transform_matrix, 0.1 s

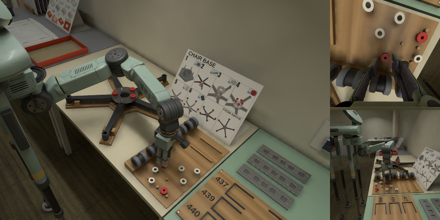R 487 -489 63, 0 0 -100, -97 -24 0, 36. Base. Camera 40 -884 828, 55 51 -66, 71 -70 6
matrix: 0.241 -0.970 -0.001 0.487 -0.970 -0.241 0.000 -0.489 0.000 0.001 -1.000 0.063; gripper: 0.036
base: 0.000 0.000 0.000

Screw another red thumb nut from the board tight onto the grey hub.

matrix: 0.241 -0.970 -0.001 0.487 -0.970 -0.241 0.000 -0.489 -0.001 0.001 -1.000 0.051
